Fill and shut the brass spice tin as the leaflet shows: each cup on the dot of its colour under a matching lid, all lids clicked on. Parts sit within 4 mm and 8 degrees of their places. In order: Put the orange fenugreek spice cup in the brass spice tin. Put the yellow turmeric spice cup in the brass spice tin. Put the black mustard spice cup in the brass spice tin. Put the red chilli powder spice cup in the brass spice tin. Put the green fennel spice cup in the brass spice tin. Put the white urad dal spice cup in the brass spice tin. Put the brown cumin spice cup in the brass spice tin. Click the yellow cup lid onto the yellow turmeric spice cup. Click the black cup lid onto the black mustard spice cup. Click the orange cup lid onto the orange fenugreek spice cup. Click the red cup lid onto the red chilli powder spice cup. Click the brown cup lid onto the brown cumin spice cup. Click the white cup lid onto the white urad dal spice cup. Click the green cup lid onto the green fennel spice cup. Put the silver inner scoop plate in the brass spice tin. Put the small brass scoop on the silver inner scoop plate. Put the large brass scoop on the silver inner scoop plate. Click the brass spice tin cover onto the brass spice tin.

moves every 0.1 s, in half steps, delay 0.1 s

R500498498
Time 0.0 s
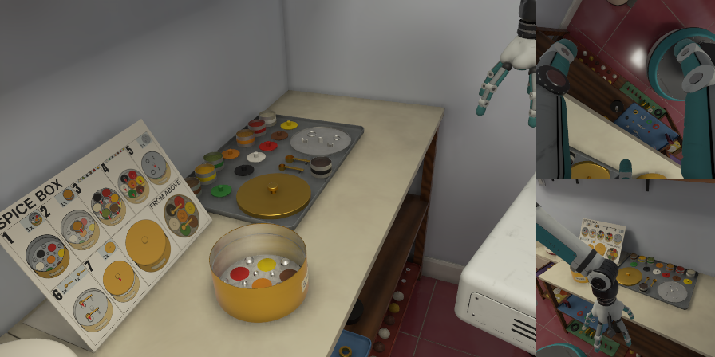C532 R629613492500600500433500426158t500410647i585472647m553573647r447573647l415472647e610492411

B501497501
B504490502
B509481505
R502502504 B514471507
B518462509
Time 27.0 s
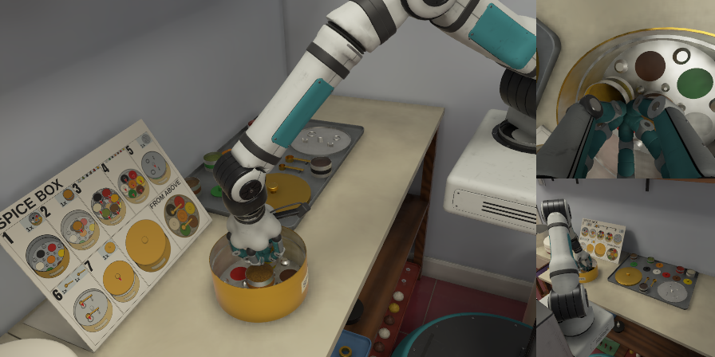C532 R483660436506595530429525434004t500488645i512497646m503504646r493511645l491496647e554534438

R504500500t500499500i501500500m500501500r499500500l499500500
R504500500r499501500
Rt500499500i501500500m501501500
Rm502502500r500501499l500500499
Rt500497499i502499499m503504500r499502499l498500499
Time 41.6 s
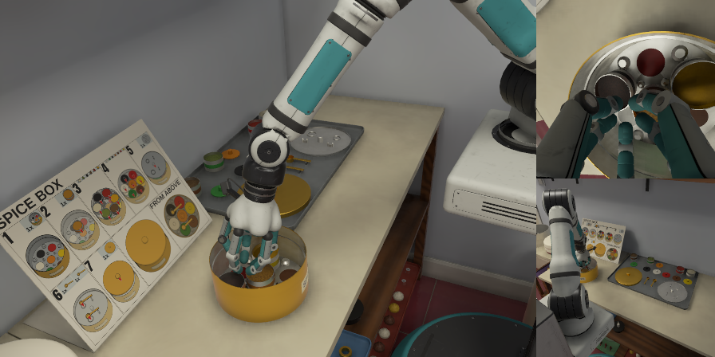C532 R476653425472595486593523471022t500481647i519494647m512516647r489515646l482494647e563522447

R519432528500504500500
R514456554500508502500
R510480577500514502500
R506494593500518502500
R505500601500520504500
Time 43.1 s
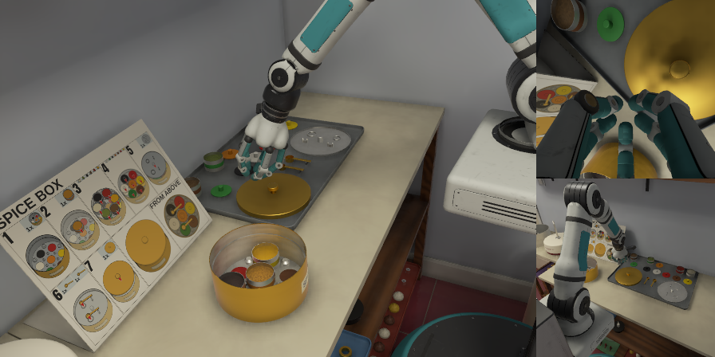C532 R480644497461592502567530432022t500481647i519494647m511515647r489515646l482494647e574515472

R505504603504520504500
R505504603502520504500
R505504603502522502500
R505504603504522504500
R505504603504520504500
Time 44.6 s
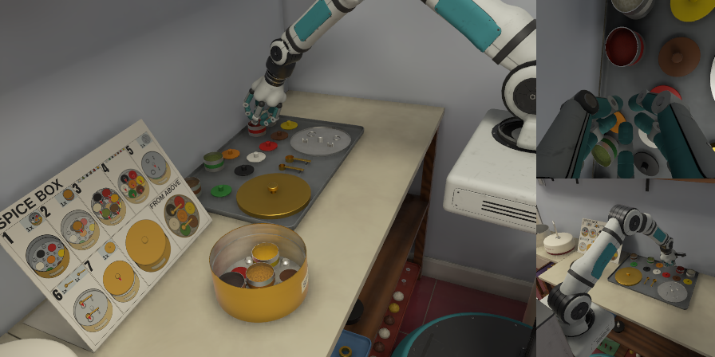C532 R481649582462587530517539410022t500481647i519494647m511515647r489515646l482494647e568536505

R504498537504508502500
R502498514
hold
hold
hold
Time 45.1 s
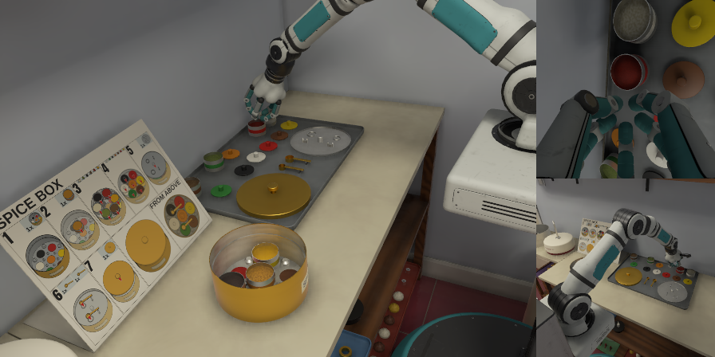C532 R481649589463587534512540409022t500481647i519494647m511515647r489515646l482494647e567540509

hold
R500498498
hold
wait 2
R505508509
R508520519
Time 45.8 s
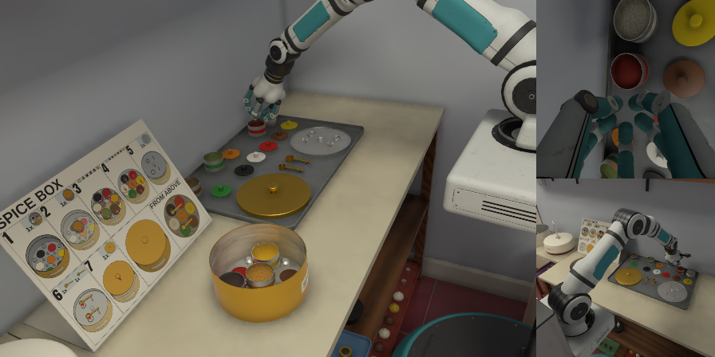C532 R481649589463586534512541409022t500481647i519494647m511515647r489515646l482494647e567540509

R511536533
R512546539
R509546529
R504538515
R504528504
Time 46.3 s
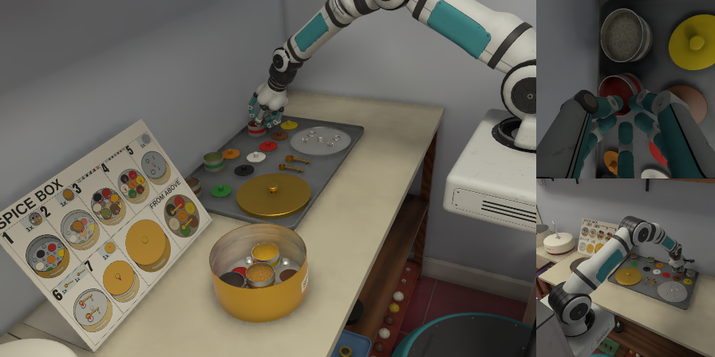C532 R483660597463587533513540409022t500481647i519494647m511515647r489515646l482494647e566549515

R504518500
R504510498
R502502498
hold
Rt500503500i498501500m499499500r501499500l502501500
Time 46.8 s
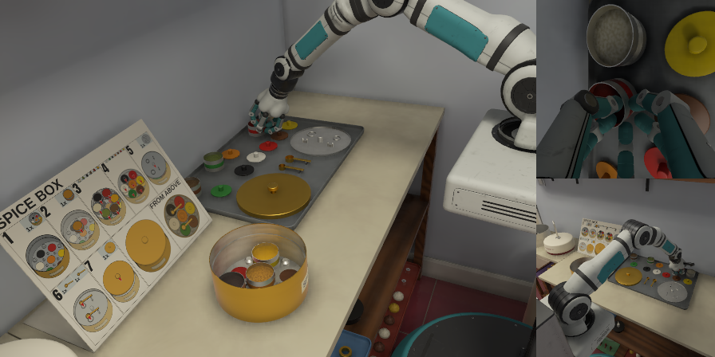C532 R483665597463586534512541409022t500481647i519494647m511515647r489515646l482494647e565552516

Rt500506500i495502500m497496500r503496500l505502500
Ri495502500
Rt500506500m497496500r503496500l505502500
Rt500507499i499500499m497496500r500500499l506502499
Rt500507499m497496500l506502499
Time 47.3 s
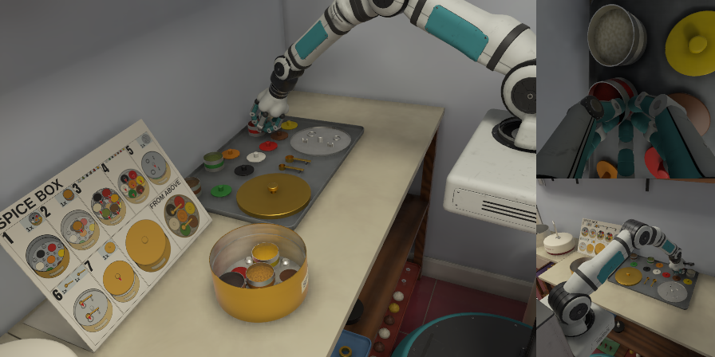C532 R483664597463586534512541409014t500486648i517495648m508512647r491514648l485495648e565552516

Rt500508499m497495500l507503499
Rt500508498m497495499l506502499
Rt500507498m498497500l508503501
Rt500506497i496500499m498497498r501497499l509503500
Rt500509495i491502496m495493495r504493497l509503494
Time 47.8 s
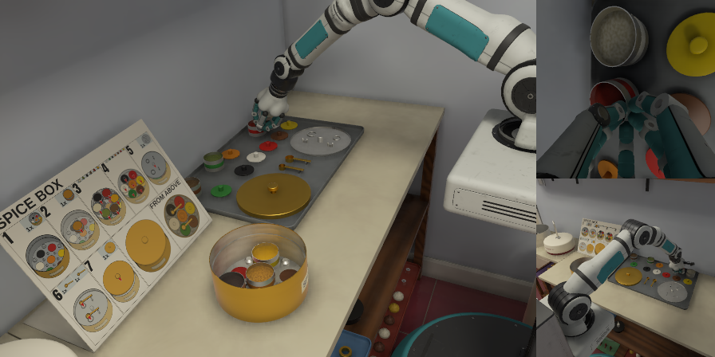C532 R483664597462586534512541410009t500491649i517496647m506509648r490515647l490497650e565552516

Rt500510494i490502495m494491493r505493496l510503491
Rm495493495
Rt500510494i490502494m495493495r505492495
R502502500t500511494i489502494m494492495r505491495l512504492
Ri488503494m494492494r505490494l513504492
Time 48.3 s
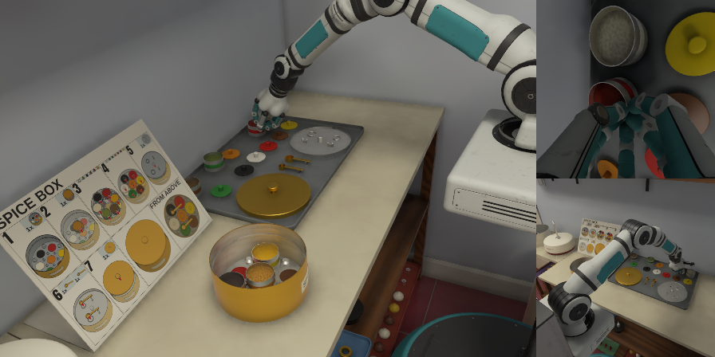C532 R483664597463586534512541409006t500491648i516496647m504506646r491514646l490497648e565552516

R500500500
hold
hold
hold
R502492498
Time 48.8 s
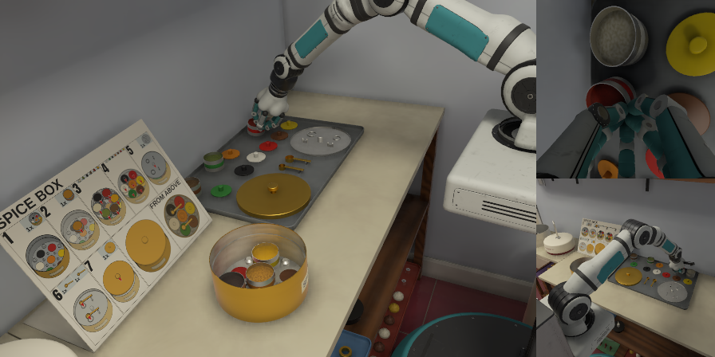C532 R483664597463586534512541409004t500492648i515497646m504506645r493513646l490498648e565552516

R502482500
R502458500t500509495i492500496m496494496r503493497l511503494
R502436498t500508496i494499497m497495497r502495498l509502495
R501418492t500508495i493500496m496494496r502494497l510502494
R502418480t500509494i492500495r503494496l511502493
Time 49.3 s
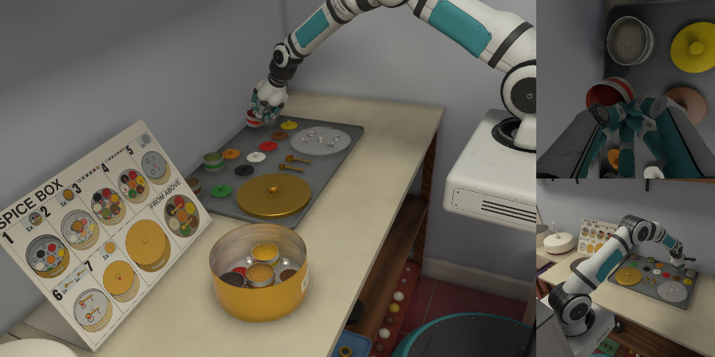C532 R483653597463586534512541409003t500492648i514498646m504506646r493512646l490498648e567547514

R501432452498500498500t500510494i490501495m494493494r504493495l512503492
R500452426m494492494r504492495l513503492
R500470405498500498500
R501482398496500498500i490501495
R499488393496498498500
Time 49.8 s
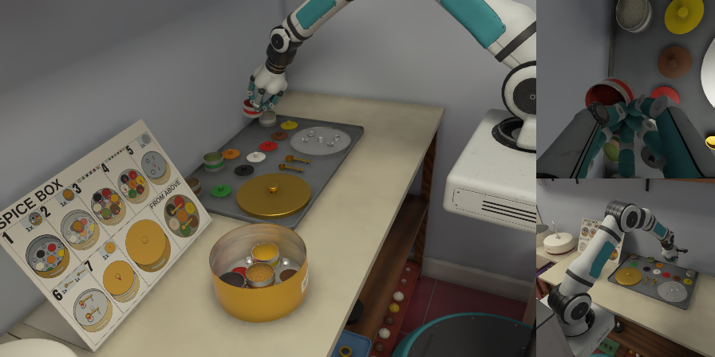C532 R483640579464587533513539409003t500492647i514498646m504505645r493512645l490498647e571531503

R499488393496498496500
R499486393
R501488394496500498500
R501488394496500498500
R501488394496498498500
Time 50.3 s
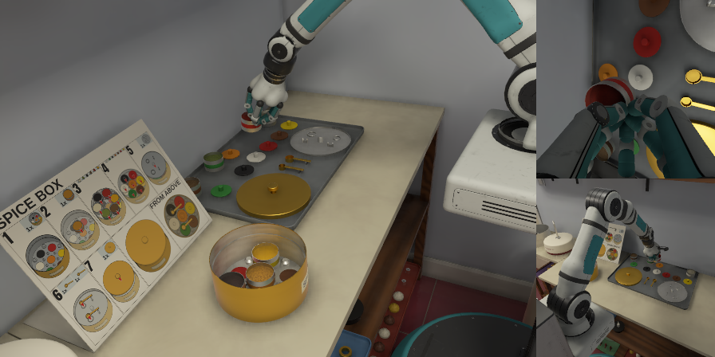C532 R483637549466589530514537408003t500492647i514498646m504505645r493512645l490498647e573520489

R501486394496498498500
R501486396496500496500
R499488395
R499488393496498498500
R501488394496498498500m494493495
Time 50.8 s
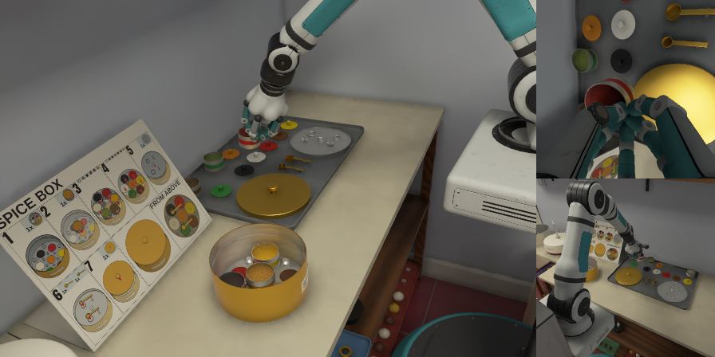C532 R482634520468591528516535408003t500492647i514498646m504505645r493512645l490498647e577514475

R501488396496498498500
R501490394496498498500
R499490393496498498500
R499494393
R497496395496500498500
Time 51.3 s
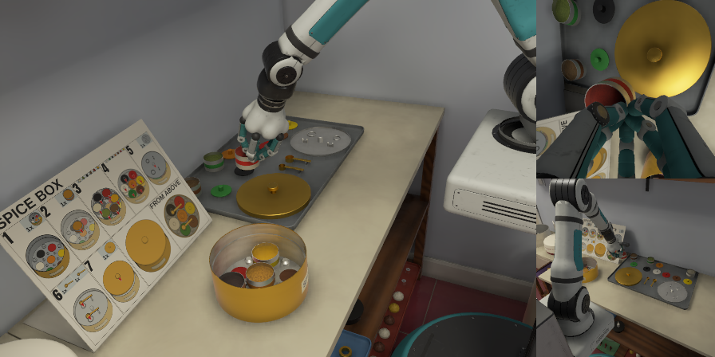C532 R482631490470592526518532407003t500492647i514498646m504506645r493512645l490498647e580510464

R497498395496500496500
R497500395
R495504395496498498500
R495506395496498498500
R495508395496498498500
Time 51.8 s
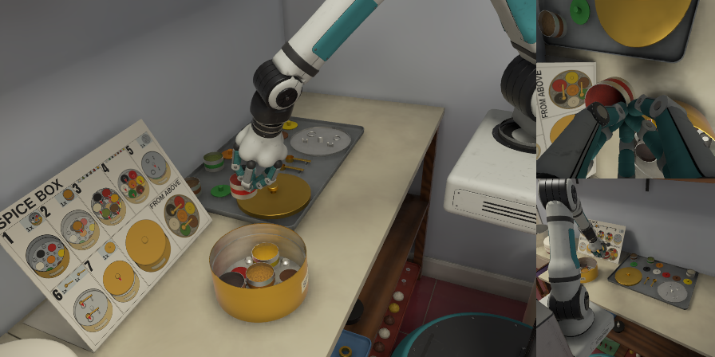C532 R480632460473593524520529406003t500492647i514498646m504506645r493512645l490498647e578511454

R493508395496498498500
R492510403
R495510415496500498500
R498506439
R500500464
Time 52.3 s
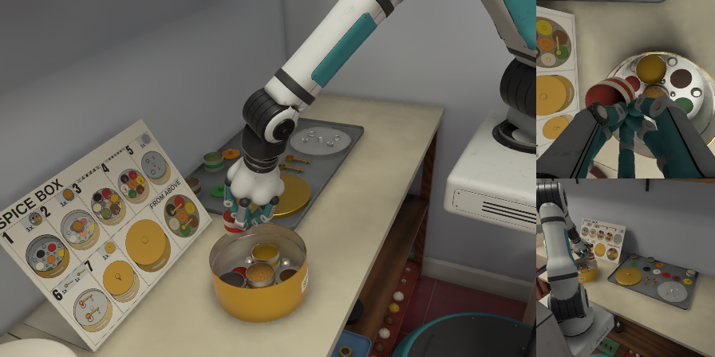C532 R478635434475594521521527406003t500492647i514498646m504506645r493512645l490498647e573515444

R502498482
hold
R502498500
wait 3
R504498502
hold
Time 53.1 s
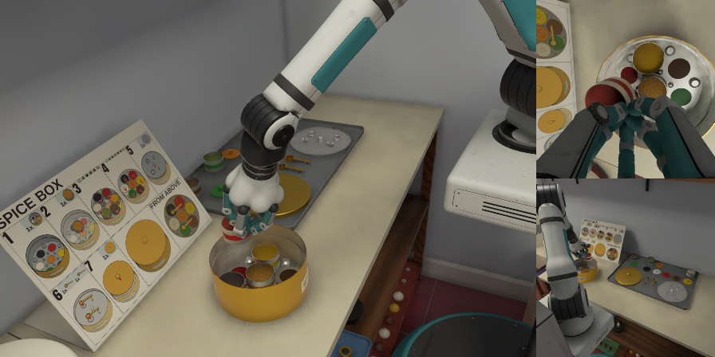C532 R478636430475595521521526406003t500492647i514498646m504506645r493512645l490498647e572516442

R502496502
R502496502
hold
hold
R502508500
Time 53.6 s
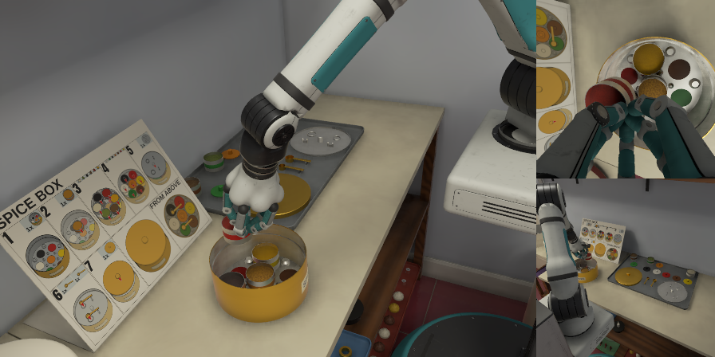C532 R478636431475595521521526406003t500492647i514498646m504506645r493512645l490498647e573516442

R502520500
R500538504502500502500
R497554506502498504500
R493558507
R491552511500500502500
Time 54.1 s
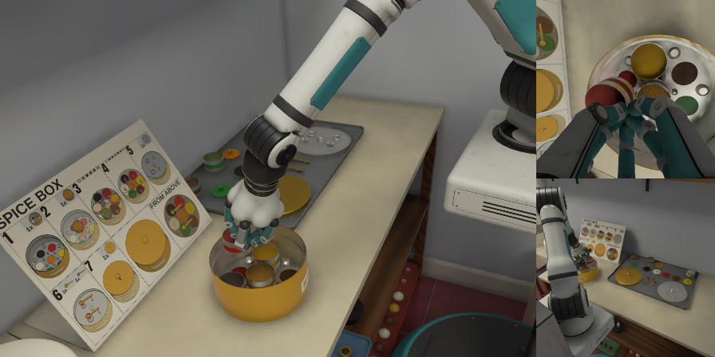C532 R477646432473594521521527406003t500492647i514498646m504506645r493512645l490498647e568519441

R495544510
R500538504
R502532500
R504526500
R502520500
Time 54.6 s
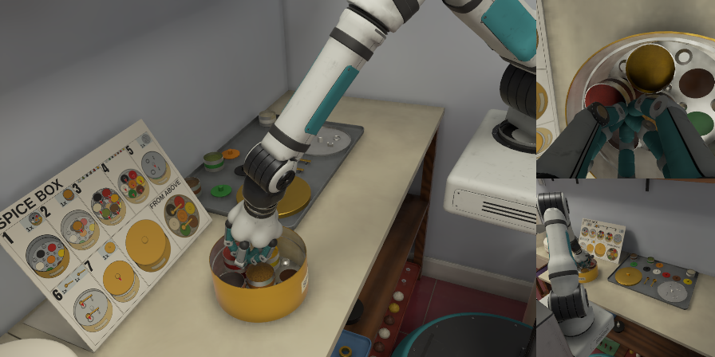C532 R476658433473594521521527406003t500492647i514498646m504506645r493512645l490498647e561525440

R502514500t500508496i492501496m495495496r503494497l510502495
R502506500t500503499i497500499m498498499r501498499l503501498
Rt500499500i501500500m500501500r500501500l499500500
Rm501501500r500501500
Ri502500501r500501500
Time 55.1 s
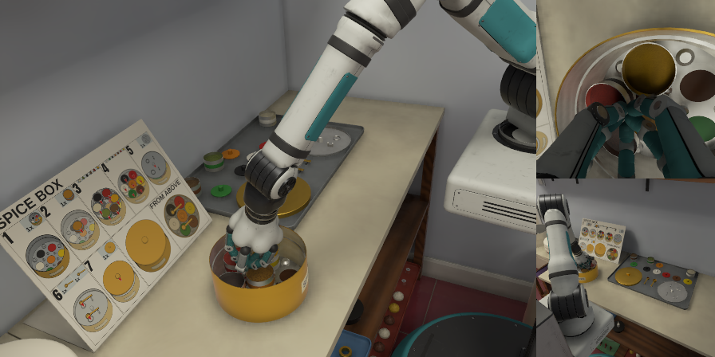C532 R476660433473594521521527406006t500490648i514497645m504506646r492513646l489497648e560527440

Rt500500499i503500500m501501499r499501499l500500499
Rt500497499i505499501m502502500r498502499l498499499
Rt500492498i510497501m505506500r496505500l494498499
Rt500491499i511496502m505506501r495505501
Rt500494500i512495503m506507502l496498500
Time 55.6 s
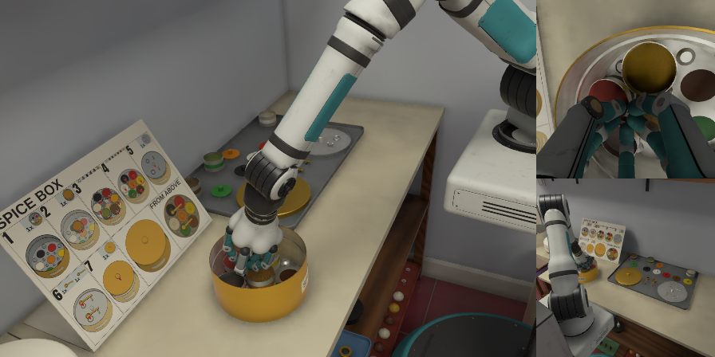C532 R475661433473594521521527406014t500485647i518496645m506509644r490517645l485496647e560527439

Rt500498500i504498501m506507503r498501501
Ri499499501m506508504r500499501l500499500
Rt500501500i497500501m506508504r501498501
Ri497500500m507509504r501497500
Ri497501500m507509505r502497500
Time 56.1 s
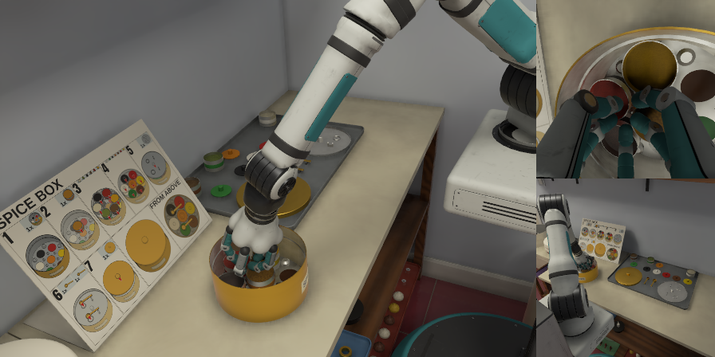C532 R475661433473594521521527406022t500482647i523493647m510513646r487518647l483494647e560527440

Ri497501500m501501501
Ri498501500m498497499r502498500
R504492500i498501500m497496499
R504480500i498501500
R506460497t500499500m499499500r499500500l499500500
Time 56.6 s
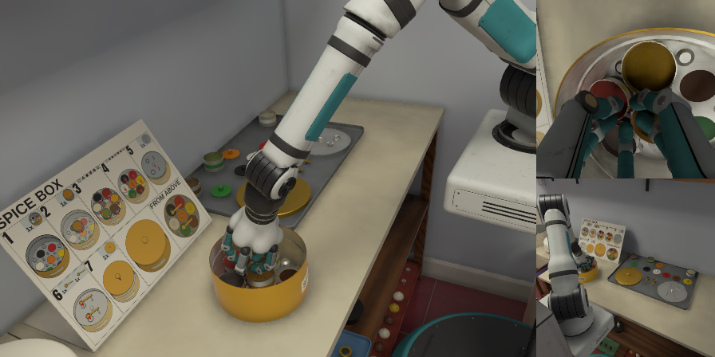C532 R476660433473594521521527406021t500482647i520494647m511515647r489515647l483494647e560527440

R511440493r499500500
R515430494m500501500
R514428499500502500500
R504444519502504500500
R493468546502506500500
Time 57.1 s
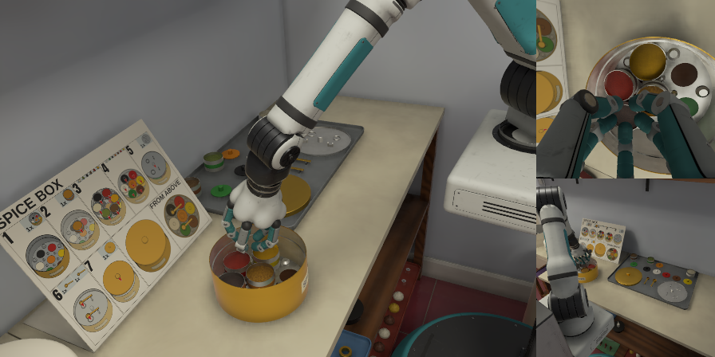C532 R478644432473594521520527406022t500481647i518494647m511515647r489515647l482494647e569519441

R482488571502508502500
R477500588504510504500
R474506596504510502500
R472506598504510502500
R472506598504510504500
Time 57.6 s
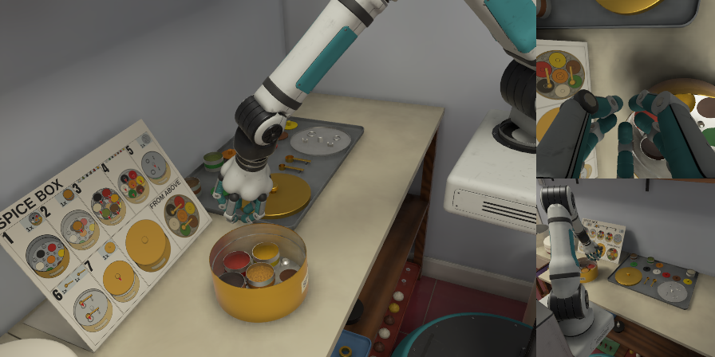C532 R472642454473593526512530405022t500481647i518494647m511515647r489515647l482494647e567519449

R472506598504510504500
R472506598506510505500
R474506598506510505500
R474506598504510502500
R472504598504510502500
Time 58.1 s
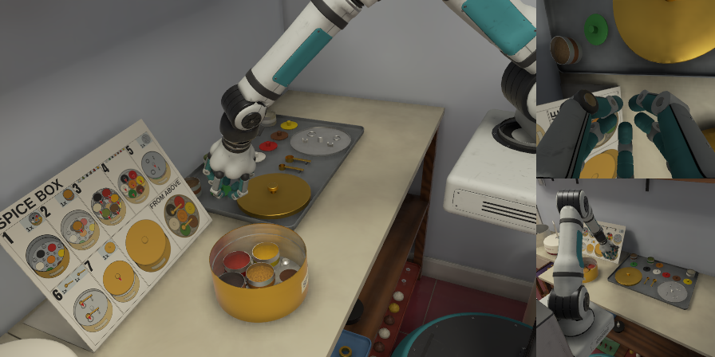C532 R463645481473591532502533406022t500481647i518494647m511515647r489515647l482494647e561523458

R472506598506510505500
R474506598506510505500
R474506596504512502500
R472504596504512502500
R472506598506510505500
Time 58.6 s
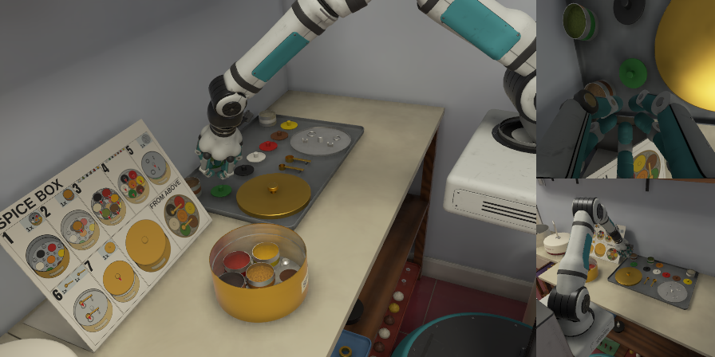C532 R455647508475589537491536407022t500481647i518494647m511515647r489515647l482494647e554532469

R474506598506510505500
R474504594506510503500
R477504586504508502500
R483504567504506502500
R489500543504504502500
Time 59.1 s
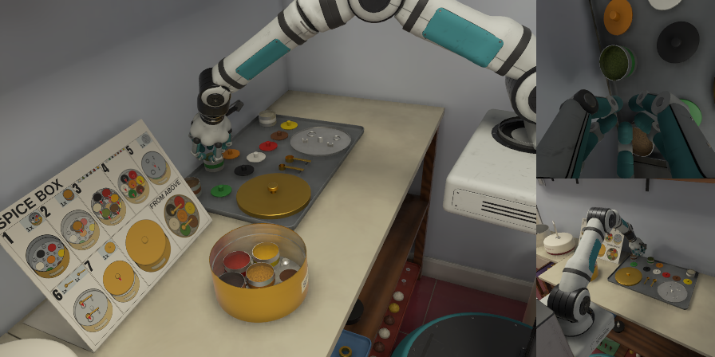C532 R447649534477587543483539410022t500481647i518494647m511515647r489515647l482494647e548544480

R493498523502502502500
hold
hold
hold
hold
R507506507
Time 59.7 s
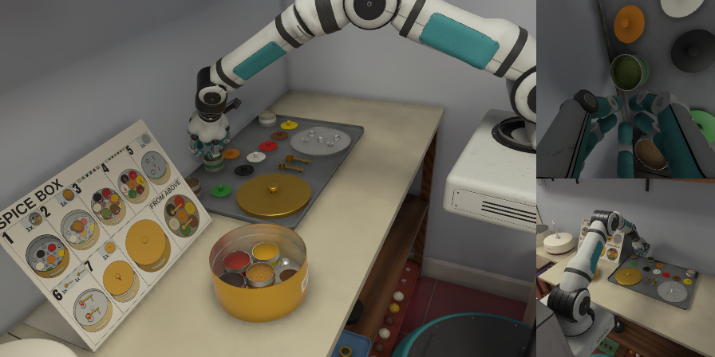C532 R446649538477587544481540410022t500481647i518494647m511515647r489515647l482494647e546548482

R514518518
R521536528
R524548535
R519546526
R509536511
